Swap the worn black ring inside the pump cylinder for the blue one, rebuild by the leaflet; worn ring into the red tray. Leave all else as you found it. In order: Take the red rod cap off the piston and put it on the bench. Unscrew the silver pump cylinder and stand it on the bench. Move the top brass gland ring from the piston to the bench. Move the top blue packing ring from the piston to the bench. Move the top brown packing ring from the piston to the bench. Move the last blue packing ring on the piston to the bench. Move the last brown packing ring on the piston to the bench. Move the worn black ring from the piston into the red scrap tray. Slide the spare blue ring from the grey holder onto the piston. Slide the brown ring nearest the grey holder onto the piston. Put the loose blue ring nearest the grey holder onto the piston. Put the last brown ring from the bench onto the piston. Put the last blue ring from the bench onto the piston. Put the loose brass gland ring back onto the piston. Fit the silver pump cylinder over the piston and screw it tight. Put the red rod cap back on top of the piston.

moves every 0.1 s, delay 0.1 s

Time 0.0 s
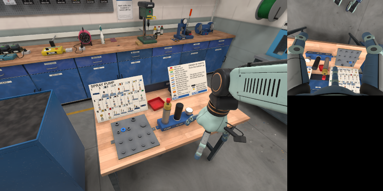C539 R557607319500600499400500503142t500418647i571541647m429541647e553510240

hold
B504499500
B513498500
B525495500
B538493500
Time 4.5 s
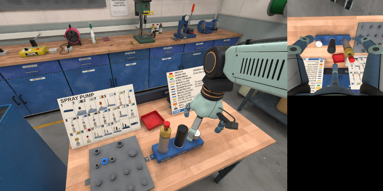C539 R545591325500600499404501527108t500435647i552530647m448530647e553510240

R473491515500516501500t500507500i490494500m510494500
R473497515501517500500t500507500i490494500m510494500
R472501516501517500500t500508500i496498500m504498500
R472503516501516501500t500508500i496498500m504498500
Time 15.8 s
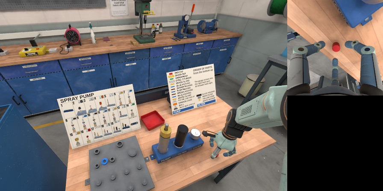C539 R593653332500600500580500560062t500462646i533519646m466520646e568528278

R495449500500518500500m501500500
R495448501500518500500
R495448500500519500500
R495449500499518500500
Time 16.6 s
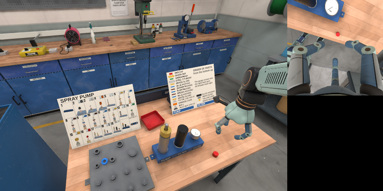C539 R587606333500600500600500505062t500461646i534519646m466520647e559515257

R477466501500518501500
R468476502500518501500
R460484502500518500500
R454492502499518500500
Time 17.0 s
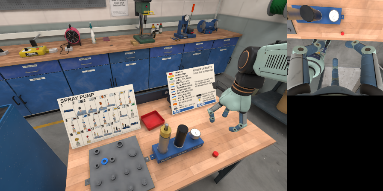C539 R574597333501600500598499481062t500461646i534519646m466520647e555513251

R450498502500517501500
R448501502500517501500
R447501502500517501500
R447501502500516501500
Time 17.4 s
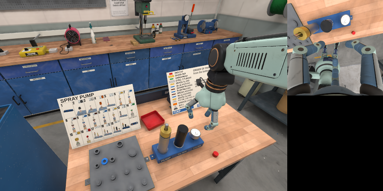C539 R549596334501600500589499454062t500461646i534519646m466520647e553513250

R448502502500516502500
R450503502500516502500
R454505503500515501500
R468515502500513501500
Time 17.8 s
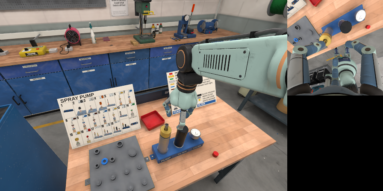C539 R530598335501600500577499437062t500461646i534519646m466520647e550514253

R481526501500511501500
R493532501501509501500
R498535500501507501500
R500536500500507500500
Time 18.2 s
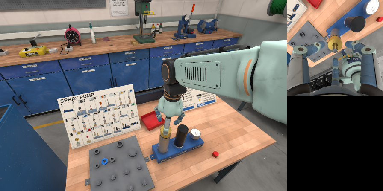C539 R525613335500600500566500425062t500461646i534519646m466520647e548516258

R500534500500506500500
R500528500500505500500
R500519500500504500500
R501509500
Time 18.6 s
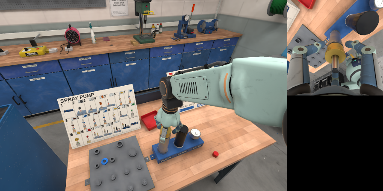C539 R525623335500600499561499421061t500461646i534519646m466520647e546518263

R501503500
hold
Rt500504500i496498500m504497500
hold
Rt500504500i496498500m504497500
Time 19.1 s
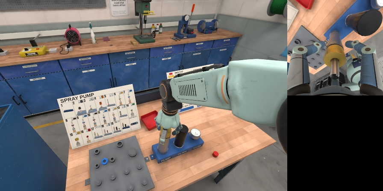C539 R525624335500600500561500421056t500464646i531518646m469518646e546518263

Rt500504500i496498500m504497500
Rt500504500i496498500m504498500
Rt500504500i496497500m504498500
Rt500504500i496497500m504498500
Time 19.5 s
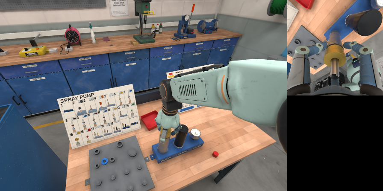C539 R525624335500600500561500421047t500468646i527516646m473516646e546518263

Rt500499500i496498500m504498500
Ri499499500m499500500
Rt500512496i486492494m515491494
Rt500525490i471483484m529483484
Rt500533483i462478472m539478472
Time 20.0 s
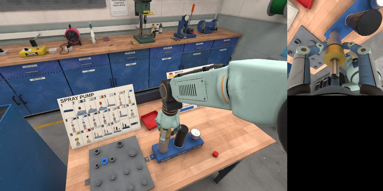C539 R525624335500600500561500421042t500470646i524514646m475514646e546518263

Rt500532484i463479473m538478473
Rt500531484i464479474
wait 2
R499499500500477500500
R499499500500454500500
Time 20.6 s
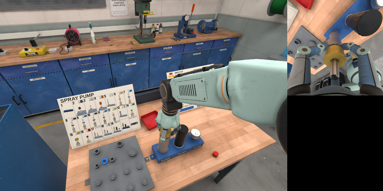C539 R525624335500600500578500437039t500472645i520518645m474510646e546518263

R499499500500446500500i466475474m539481473
R499499500500446500500t500529485i470469474m542488473
R499498500500446500500i475463475m544494474
R499498499501446499500i477461474m545496474
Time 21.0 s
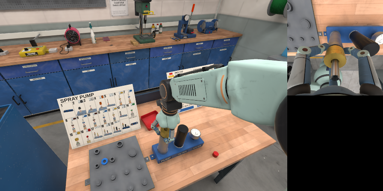C539 R525624335500600499600500502039t500473645i515523645m472504645e546518263

R499499500501445499500i477461474m545496474
R499499502500445500500
R498499503500446500500
R497499503500447500500m539491475
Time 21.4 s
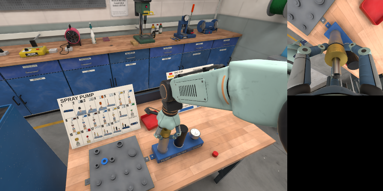C539 R525624335500600500566500575038t500473645i524518646m478510645e546518263

R496499503500447499500
R496499503500446499500
R495499502500446500500i468465472m538492475
R495499501500446500500
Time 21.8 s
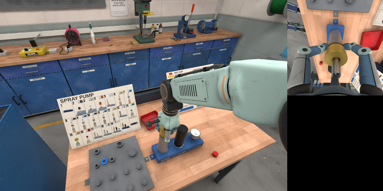C539 R525624335500600500491500600038t500473645i525517646m479511645e546518263

R495499500500447499500m538493476
R495499499500447499500
R495499498500446499500
R496500497500446499500m535491478
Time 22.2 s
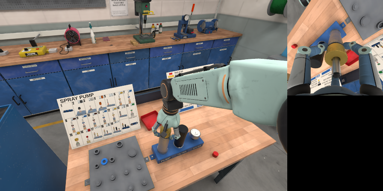C539 R525624336500600500416499554038t500472645i528515646m482513645e546518263

R496500496500446499500
R497500496500446499500
R498500495500447499500
R499500495500446499500m532490479
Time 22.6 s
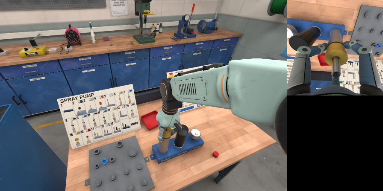C539 R525624336499600500401499486038t500472645i529515646m483514645e546518263

R500500495500446499500
R501500495501447499500
R502500496501446499500i463469472m531489480
R503500497500446499500
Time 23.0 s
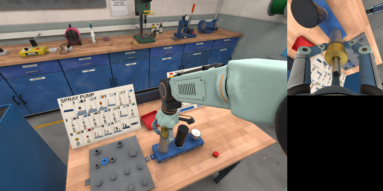C539 R524624336500600499451499413038t500472645i529515646m483514645e546518263

R504500498501446499500i463470472m530489481
R504500499501450499500t500523490i468478481m523492487
R504500500501469500500t500508497i489490496m509497496
R504500501501489500500t500499500i501500500m500501500
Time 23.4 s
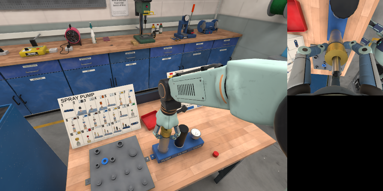C539 R524623335500600499505499400039t500472645i528516646m482514645e546518264

R504500501t500497500i504500500m499502500
Rt500495500i506500500m498502500
Rt500492501i506502500m491504500
Ri502502500m490504500
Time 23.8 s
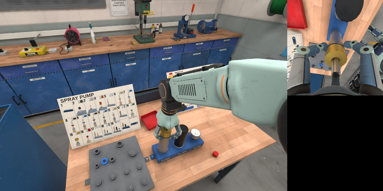C539 R525623335500600500507500400050t500467645i533517646m476517646e546518263

R500500500500500500500t500497501i500501500m490503500
R500500500m495501500
Ri499500500m499499500
Rt500499500
Rt500499500
hold
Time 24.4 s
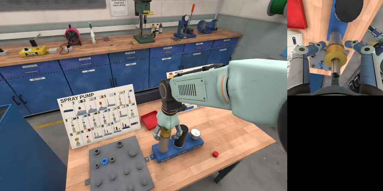C539 R525624335500600500507500400058t500463646i533518646m468519646e546518263

R500500500500504500500
R500500500500523500500
R500500500500544501500
R500500500500553501500
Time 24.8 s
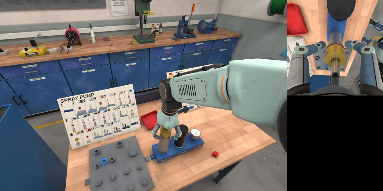C539 R525624335500600500473500404058t500463646i533518646m468519646e546518263

R500500500500555501500
R500500500500555500500
R500500500500555500500
R500500500500555501500
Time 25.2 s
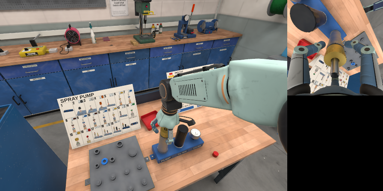C539 R525624335500600500406500465058t500463646i533518646m468519646e546518263

R500500500500554501500
R500500500499555501500
R500500500499555501500
R500500500500554500500
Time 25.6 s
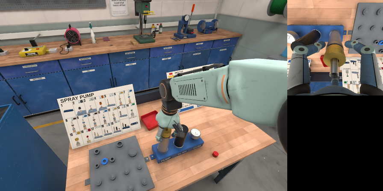C539 R525624335500600500407500536058t500463646i533518646m468519646e546518263

R500500500500554500500
R500500500500556501500
R500500500500556501500
R500500500500554500500
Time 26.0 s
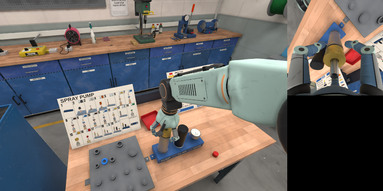C539 R525624335500600500474500596058t500463646i533518646m468519646e546518263

R500500500500554500500
R500500500500555501500
R500500500500555501500
R500500500500556501500
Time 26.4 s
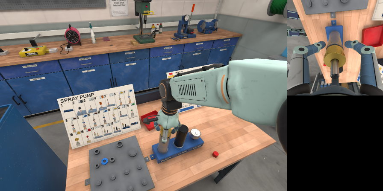C539 R525624335500600500545500589058t500463646i533518646m468519646e546518263

R500500500500555500500
R500500500500554500500
R500500500500555501500
R500500500500555501500
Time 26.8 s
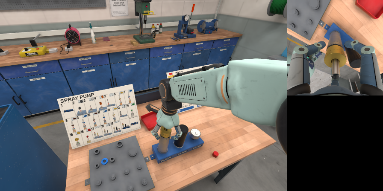C539 R525624335500600500599500517058t500463646i533518646m468519646e546518263

R500500500500555500500
R500500500500555500500
R500500500500555500500
R500500500500555501500
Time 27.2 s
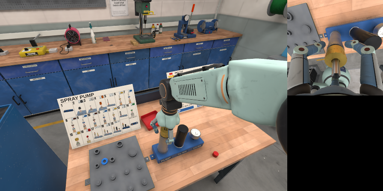C539 R525624335500600500585500447058t500463646i533518646m468519646e546518263

R500500500500552501500
R500500500500532500500
R500500500500511500500
hold
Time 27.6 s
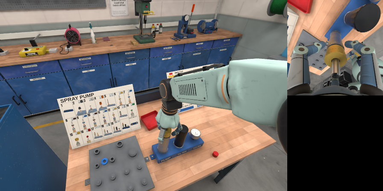C539 R525624335500600500549500413058t500463646i533518646m468519646e546518263

Rt500504500i496498500m503498500
hold
Rt500504500i496498500m503498501
Rt500504500i496498500m503498501
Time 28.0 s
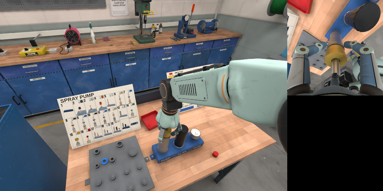C539 R525624335500600500549500413051t500467646i529516646m470517646e546518263

Rt500504500i496498500m503498500
Rt500504500i496498500m505498500
Rt500504500i500501500m505498500
Rt500499500i500501500m504498500
Rt500503499i494497498m504497498
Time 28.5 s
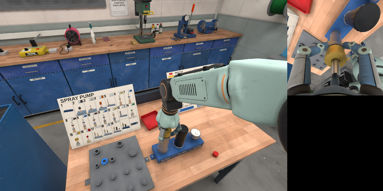C539 R525624335500600500550500413043t500471646i526515646m475515646e546518263

Rt500507497i488493496m509494496
Rt500512496i484490494m513492494
hold
Rt500510497i487492495
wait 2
R499500500500477499500i487491495
R499500500500454499500
R500499500500445500500
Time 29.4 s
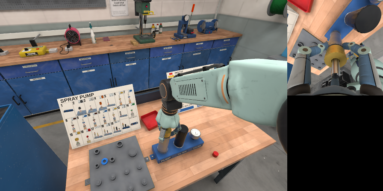C539 R525624335500600500568500427042t500472646i525515646m475514646e546518263

R500499500500445500500
R499500500500445499500
R499500500500444499500
R500500500500445500500
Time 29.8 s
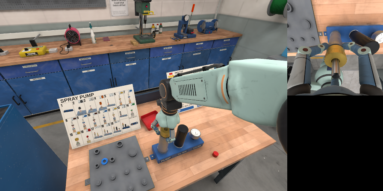C539 R525624335500600500599500512042t500472646i525515646m474514646e546518263

R500500500500445500500
R500500500500445500500i489489495m514494495
R499500500500445499500
R499500501500445499500
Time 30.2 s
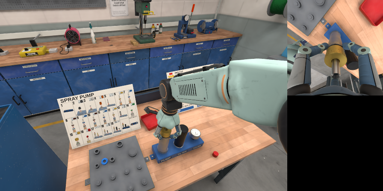C539 R525624335500600500566500575042t500472646i525515646m474514646e546518263

R499500501500445500500
R499500501500446500500
R499500501501445499500
R499500501501444499500
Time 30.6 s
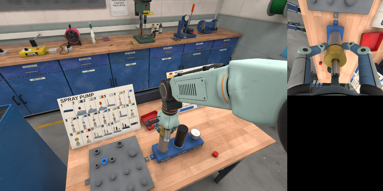C539 R525623335500600500490500599042t500471646i525514646m474514646e546518263

R499500500500444500500
R499500500500445500500
R499500500500445500500
R499500500500444499500
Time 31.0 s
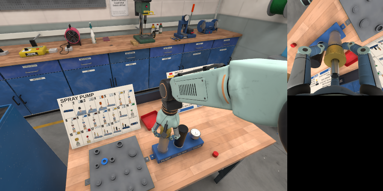C539 R525623335500600500419500559042t500471646i525513646m474514646e546518263

R499500500500445499500
R499500500500445500500
R499500500500445500500
R499500500501445500500
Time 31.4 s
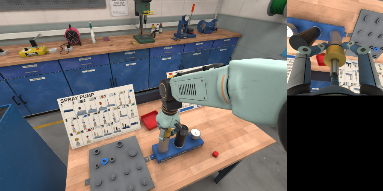C539 R525623335500600500402500480042t500471646i525513646m475514646e546518263

R499500500501445500500
R499500500500445500500
R499500500500444499500
R499500500500445499500
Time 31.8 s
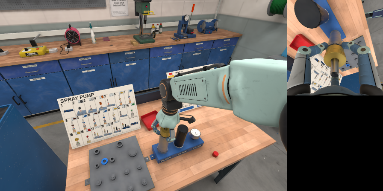C539 R525623335500600500450500413042t500471646i526513646m475514646e546518263

R499500500500449500500t500509497i491494496m509495496
R499500500500468500500t500503499i497498499m503498499
R499500500500489500500t500499500i500501500m499500500
Rt500496500i502501500m497501500
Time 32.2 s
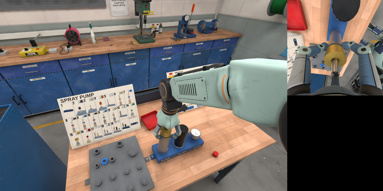C539 R525623335500600500507500400043t500470646i527513646m475515646e546518263

Rt500495500i504502500m495502500
Rt500493500i505504500m493504500
Rt500496500i504504500m495503500
Ri502503500
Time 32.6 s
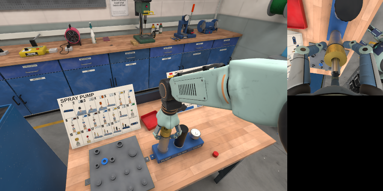C539 R525623335500600500507500400055t500464646i531516647m470517646e546518263

hold
hold
R500500500500523500500
R500500500500546500500
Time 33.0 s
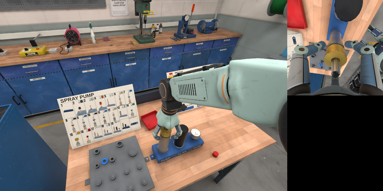C539 R525623335500600500483500401058t500463646i532518647m468518646e546518263

R500500500500554501500
R500500500500555501500
R501500500500555500500
R500500500500555500500
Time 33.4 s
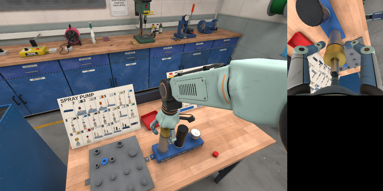C539 R525623335500600500416500446058t500463646i532518647m468518646e546518263

R500500500500554501500
R500500500500555501500
R500500500500555501500
R500500500500554500500
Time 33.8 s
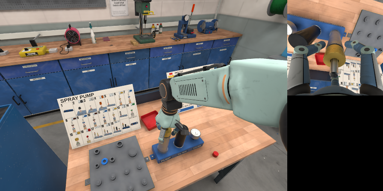C539 R525623335500600500401500516058t500463646i532518647m468518646e546518263

R500500500499555500500
R500500500500555501500
R500500500500555501500
R500499500500555501500
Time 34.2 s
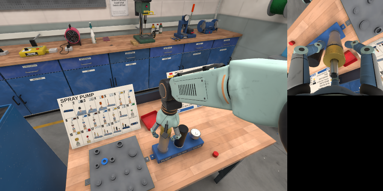C539 R525623335500600500454500589058t500463646i532518647m468518646e546518263

R500500500500555501500
R500500500500555501500
R500500500500555500500
R500499500500555500500
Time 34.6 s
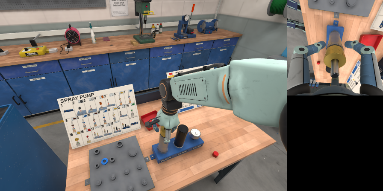C539 R525623335500600500535500594058t500463646i532518647m468518646e546518263

R500500500500555501500
R500500500500555501500
R500500500500555501500
R500500500500555500500
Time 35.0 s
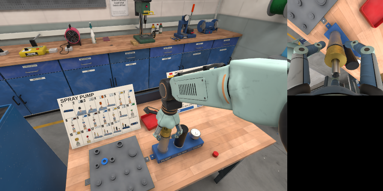C539 R525623335500600500589500546058t500463646i532518647m468518646e546518263

R500500500500555500500
R500500500500555501500
R500500500500554501500
R500500500500555500500
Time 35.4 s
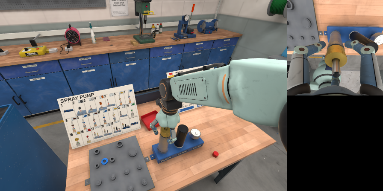C539 R525623335500600500594500466058t500463646i532518647m468518646e546518263

R500500500500556500500
R500499500500551501500
R500499500500531500500
R500500500
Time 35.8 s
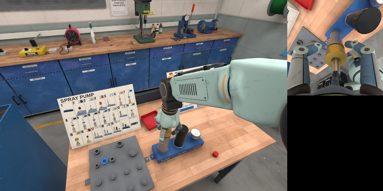C539 R525623335500600500550500414058t500463646i532518647m468518646e546518263

hold
R500500500500500500500t500505500i495498500m504498500
R500500500
Ri495497500
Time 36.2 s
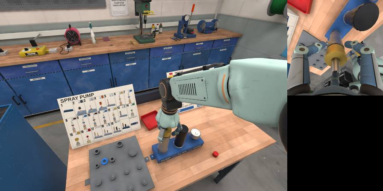C539 R525623335500600500549500413052t500467646i529517647m470517646e546518263

Rt500505500i496497500m504498500
Ri496497500m503498500
Rt500504500i500500499m503498500
Rt500502500m503498500
